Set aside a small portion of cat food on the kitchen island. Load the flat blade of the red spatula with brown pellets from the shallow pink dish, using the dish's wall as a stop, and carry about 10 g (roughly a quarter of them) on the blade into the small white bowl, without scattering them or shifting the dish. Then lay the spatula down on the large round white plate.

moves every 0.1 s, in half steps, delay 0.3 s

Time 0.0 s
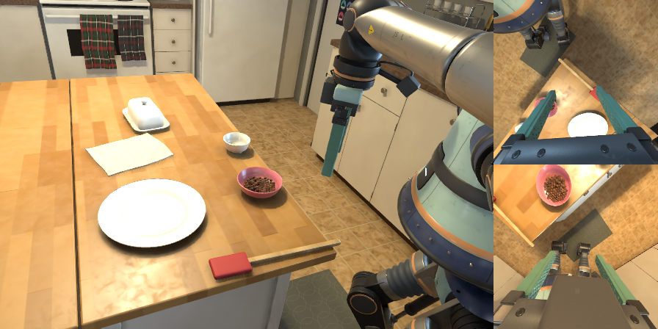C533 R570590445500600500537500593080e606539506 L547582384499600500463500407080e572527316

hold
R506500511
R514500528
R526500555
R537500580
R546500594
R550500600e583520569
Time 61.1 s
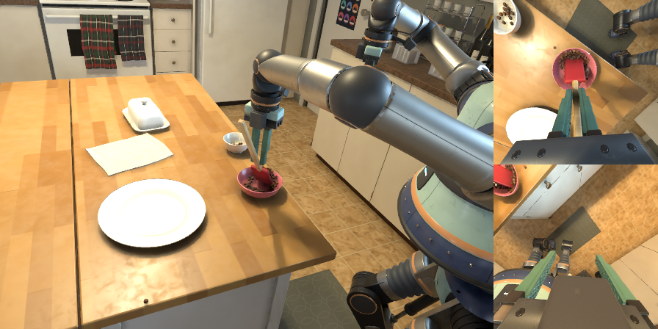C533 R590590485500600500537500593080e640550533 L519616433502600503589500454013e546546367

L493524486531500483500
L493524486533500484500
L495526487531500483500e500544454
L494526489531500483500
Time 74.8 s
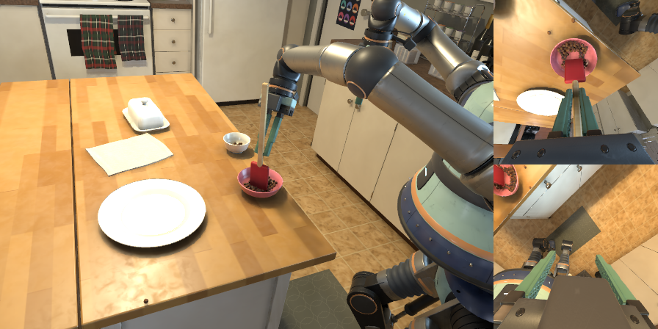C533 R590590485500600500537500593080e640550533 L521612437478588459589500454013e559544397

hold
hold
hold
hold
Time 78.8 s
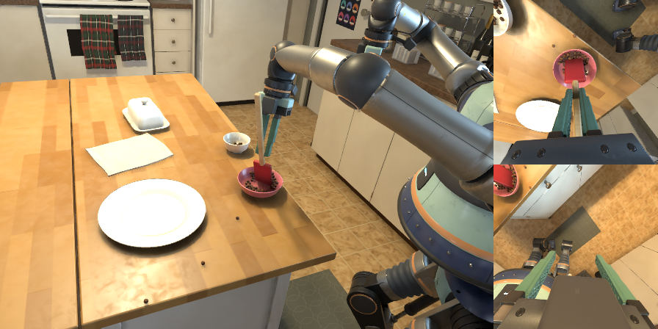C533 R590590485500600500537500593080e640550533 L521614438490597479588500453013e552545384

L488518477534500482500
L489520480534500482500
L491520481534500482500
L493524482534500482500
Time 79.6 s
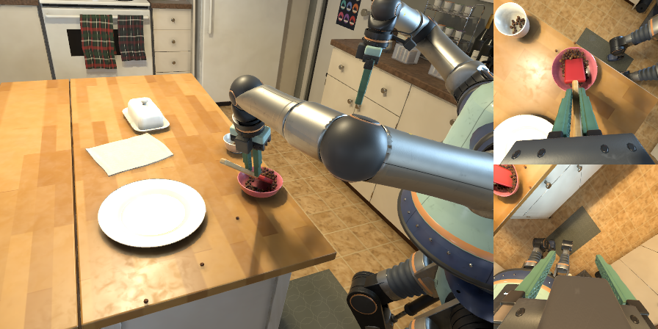C533 R590590485500600500537500593080e640550533 L516622428517593533589500453013e543560346

L496524494531498485500
L499518497523498488500
L499510497514500493500
L499504497508500497500
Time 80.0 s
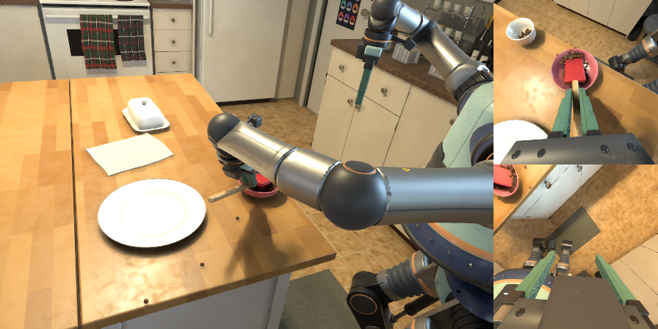C533 R590590485500600500537500593080e640550533 L515628426529579555588500453013e543572338

L499502497506500496500
L498502495510500493500
L497500492515500491500
L495500491520500489500
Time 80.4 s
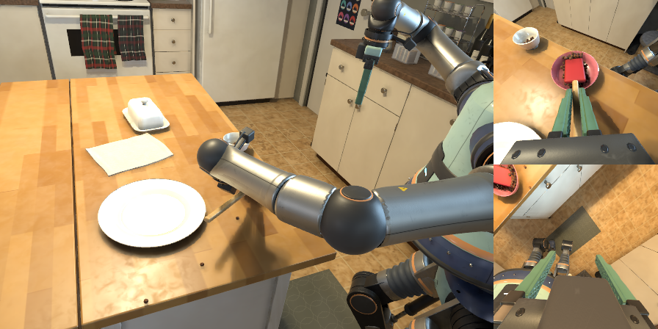C533 R590590485500600500537500593080e640550533 L515629425532572562589501454013e544575337

L495500491523500488500
L496498494522500490500e503520497
L496498494517500492500
hold
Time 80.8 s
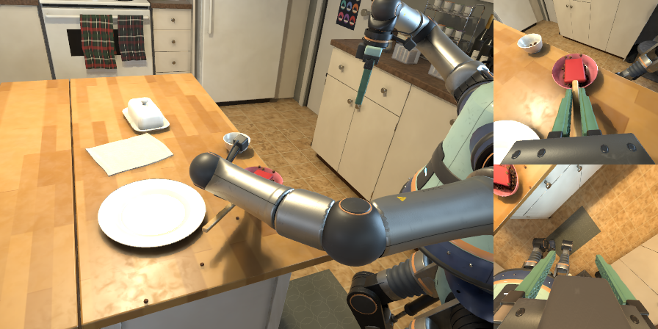C533 R590590485500600500537500593080e640550533 L514630424536562569589500454013e545580335

L500500500503500499500
hold
hold
hold
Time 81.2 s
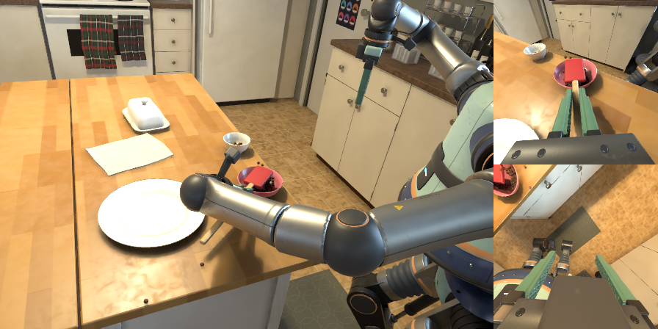C533 R590590485500600500537500593080e640550533 L513630422540551576589500454013e545583335

hold
hold
hold
L500492500491500505500
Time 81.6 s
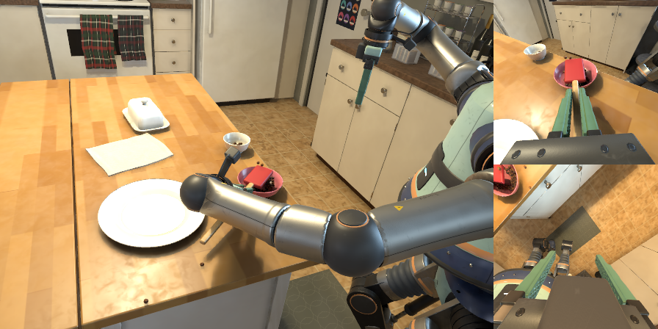C533 R590590485500600500537500593080e640550533 L513629423540551576589500454013e545583335

L500484500481500509500
L500476500475500513500
L500474500469500515500
L502474501466502518500
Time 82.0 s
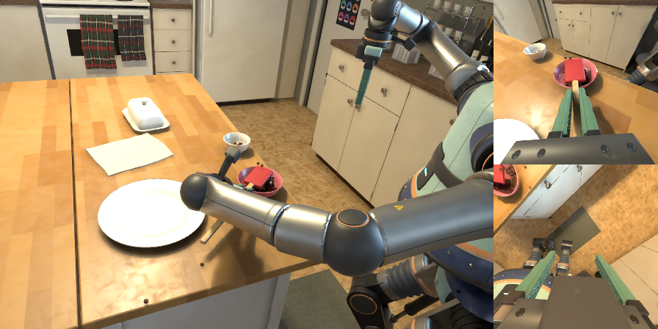C533 R590590485501600500537500593080e640550533 L513629422539554575589500454013e545582335

L505474504466502518500
L504474506466500518500
L504478506467500516500
L504480506466500518500
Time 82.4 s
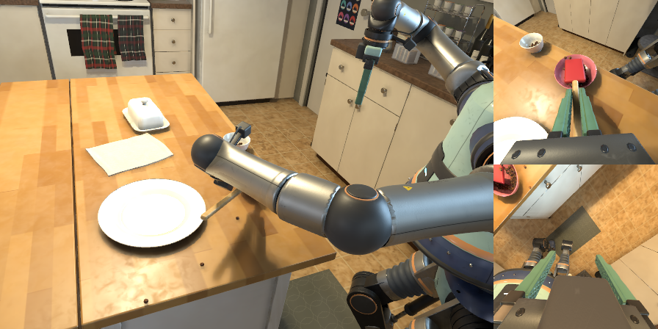C533 R590590485501600500537500593080e640550533 L513624423532573561589500454013e544572336

L502480505466500518500
L502480505466500518500
L502484505467500516500e504454552
L502488505472500514500e504460550
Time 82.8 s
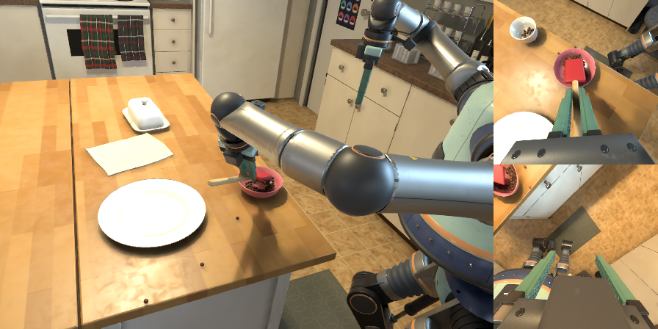C533 R590590485501600500537500593080e640550533 L514618424519591537589500454013e543558344

L502490505477500512500
hold
hold
hold
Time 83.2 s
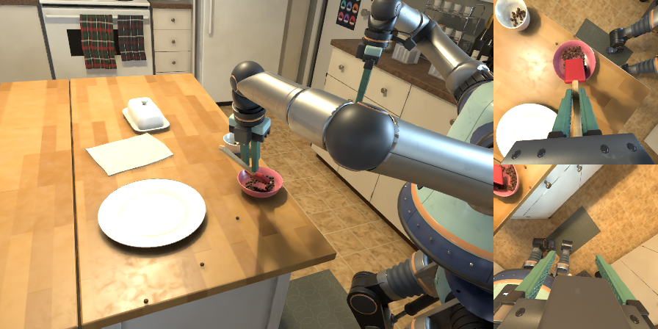C533 R590590485500600500537500593080e640550533 L515615425508598516589500454013e544550354

hold
hold
L500506500
L500510500
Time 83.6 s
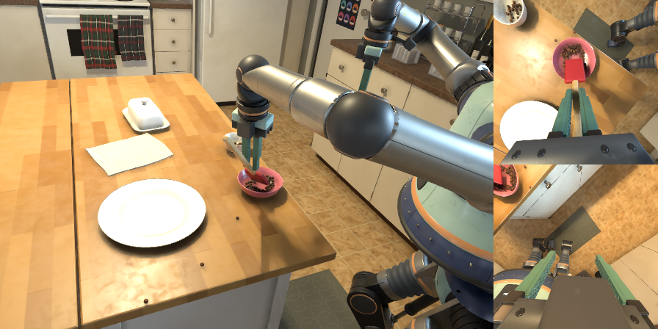C533 R590590485500600500537500593080e640550533 L515615425507599513589500454013e544550355

L500512500
L500510500
L500508500
L502506501
L502504501
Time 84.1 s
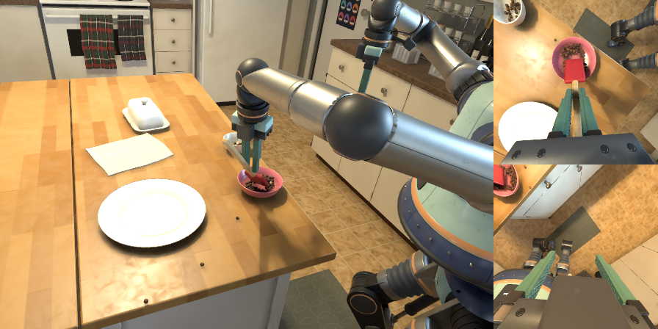C533 R590590485500600500537500593080e640550533 L515617425507599513589500454013e544551355

L500504500
hold
L500504500
hold
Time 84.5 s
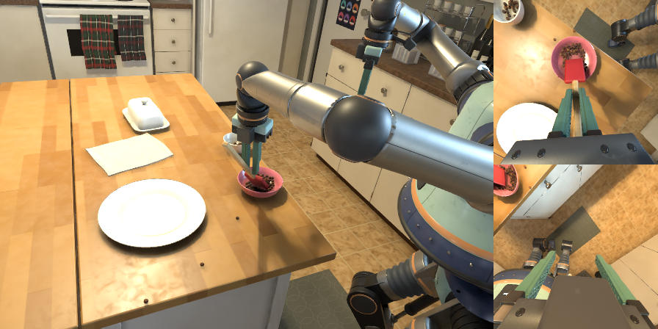C533 R590590485500600500537500593080e640550533 L515618425507599513589500454013e544551355

L500504500
hold
L500500500
hold
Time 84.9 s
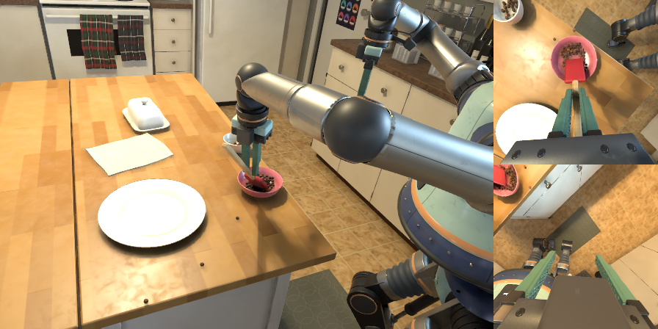C533 R590590485500600500537500593080e640550533 L515618425507599513589500454013e544552355

hold
hold
hold
hold
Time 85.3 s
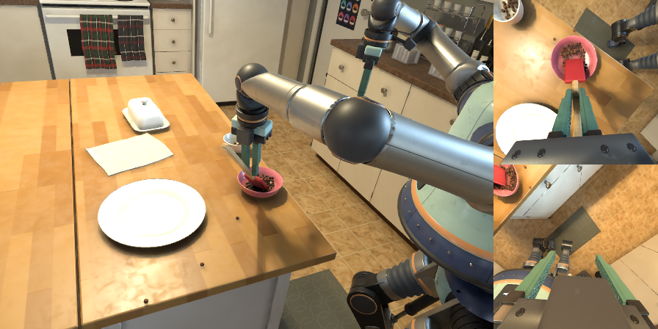C533 R590590485500600500537500593080e640550533 L515618425507599513589500454013e544552355

hold
hold
hold
hold
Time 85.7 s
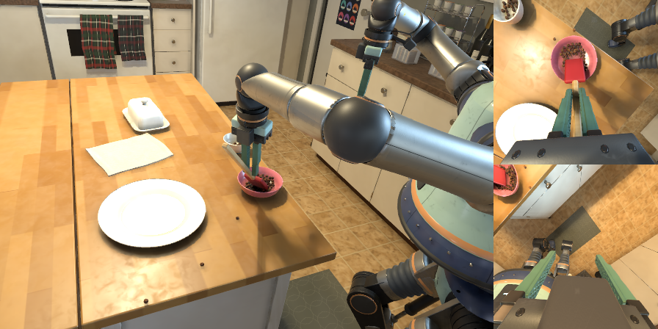C533 R590590485500600500537500593080e640550533 L515618425507599513589500454013e544552355

hold
hold
hold
hold
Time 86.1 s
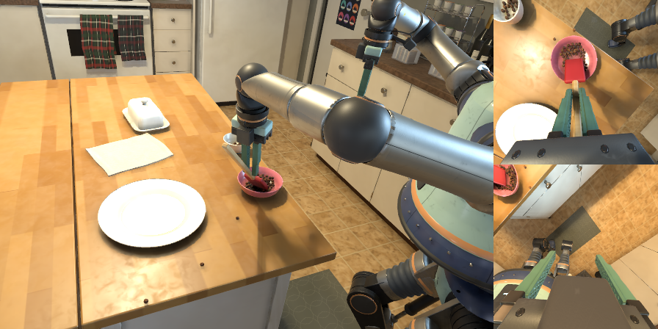C533 R590590485500600500537500593080e640550533 L515618425507599513589500454013e544552355

hold
hold
hold
hold
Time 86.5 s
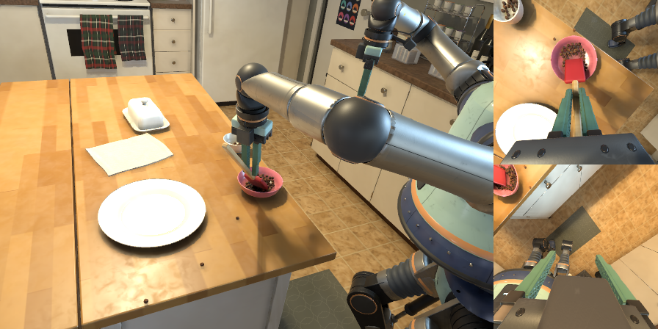C533 R590590485500600500537500593080e640550533 L515618425507599513589500454013e544552355

hold
hold
hold
hold
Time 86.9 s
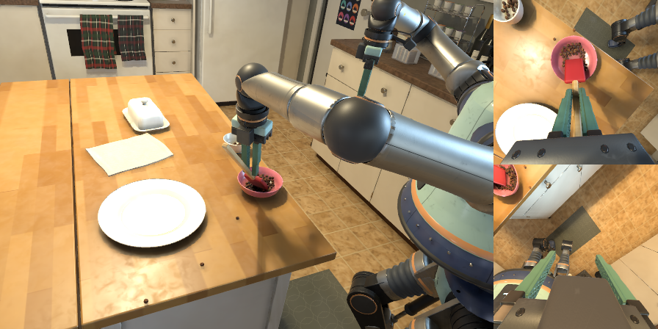C533 R590590485500600500537500593080e640550533 L515618425507599513589500454013e544552355

hold
hold
hold
hold
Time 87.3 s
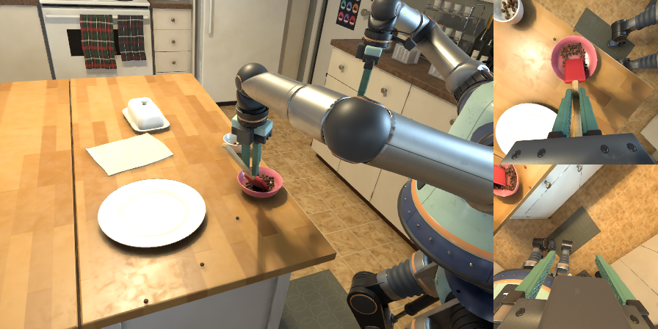C533 R590590485500600500537500593080e640550533 L515618425507599513589500454013e544552355

hold
hold
hold
hold
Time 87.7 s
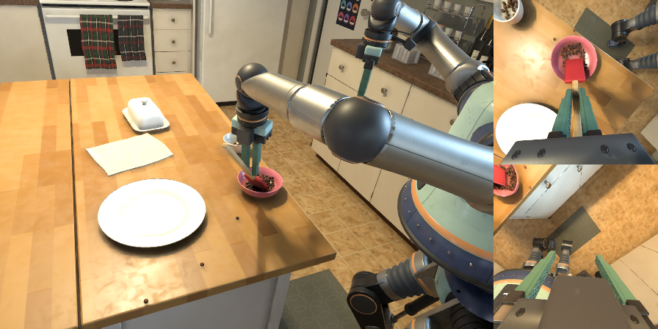C533 R590590485500600500537500593080e640550533 L515618425507599513589500454013e544552355

hold
hold
hold
hold
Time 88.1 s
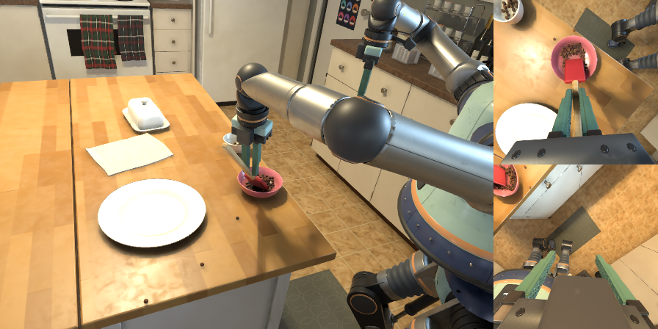C533 R590590485500600500537500593080e640550533 L515618425507599513589500454013e544552355

hold
hold
hold
hold
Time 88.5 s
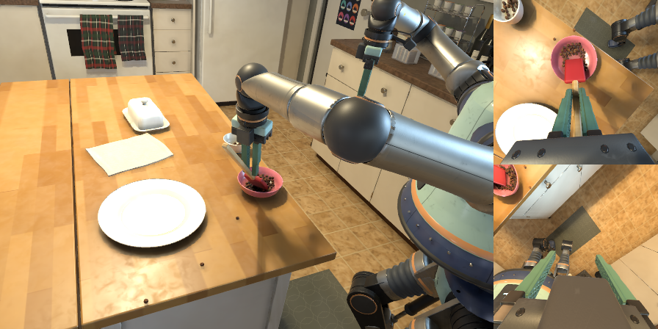C533 R590590485500600500537500593080e640550533 L515618425507599513589500454013e544552355

hold
hold
hold
hold
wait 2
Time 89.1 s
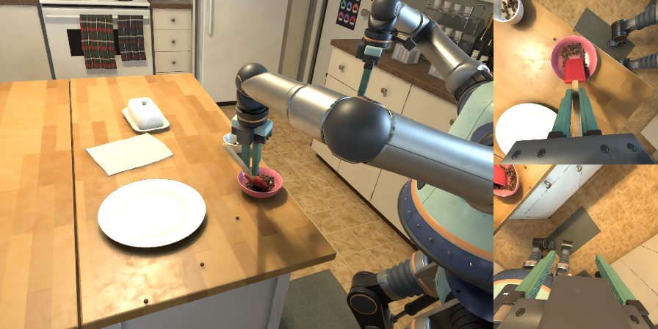C533 R590590485500600500537500593080e640550533 L515618425507599513589500454013e544552355

hold
hold
hold
hold
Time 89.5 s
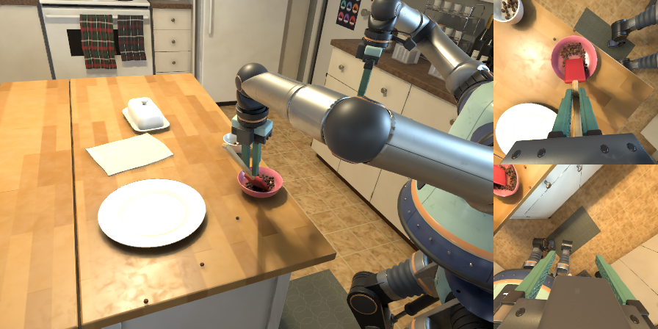C533 R590590485500600500537500593080e640550533 L515618425507599513589500454013e544552355

hold
hold
hold
hold
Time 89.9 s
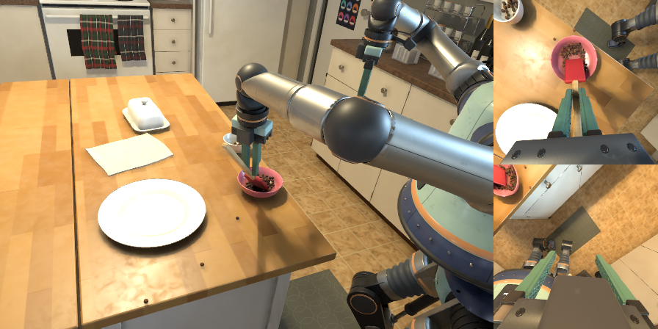C533 R590590485500600500537500593080e640550533 L515618425507599513589500454013e544552355

hold
hold
hold
hold
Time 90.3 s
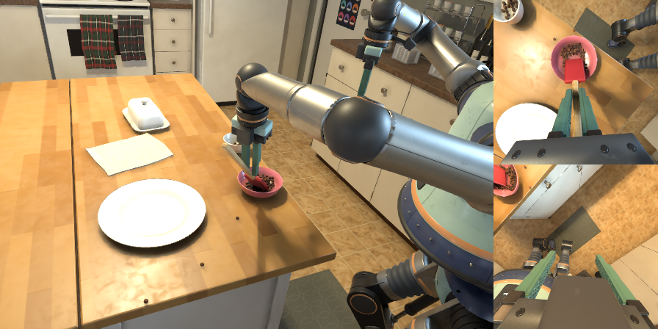C533 R590590485500600500537500593080e640550533 L515618425507599513589500454013e544552355

hold
hold
hold
hold
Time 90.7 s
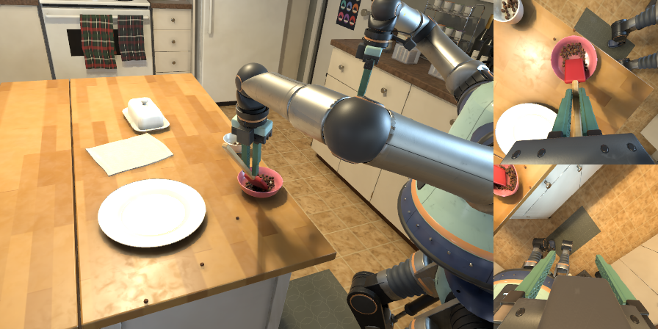C533 R590590485500600500537500593080e640550533 L515618425507599513589500454013e544552355

hold
hold
hold
hold
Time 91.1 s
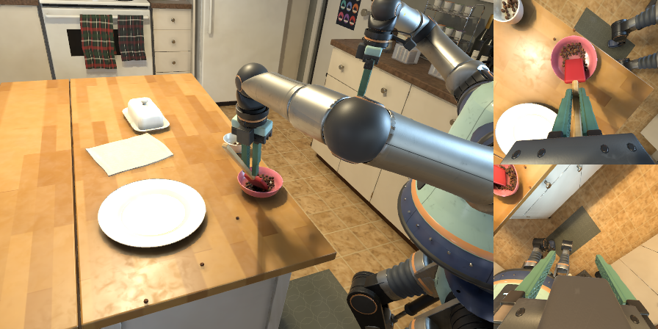C533 R590590485500600500537500593080e640550533 L515618425507599513589500454013e544552355

hold
hold
hold
hold
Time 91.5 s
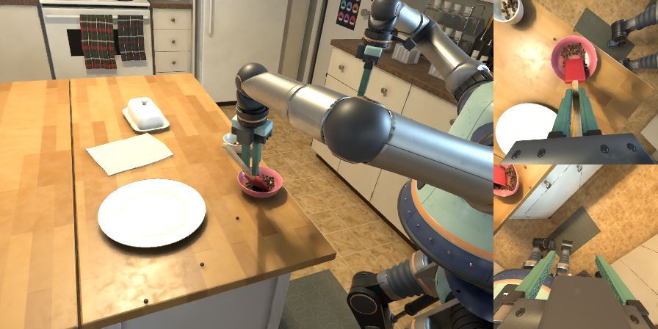C533 R590590485500600500537500593080e640550533 L515618425507599513589500454013e544552355

hold
hold
hold
hold
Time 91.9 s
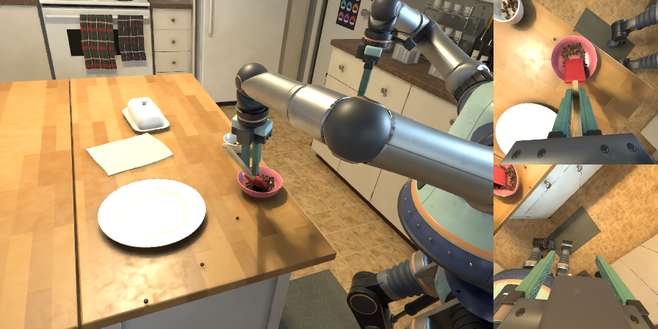C533 R590590485500600500537500593080e640550533 L515618425507599513589500454013e544552355

hold
hold
hold
L499488497
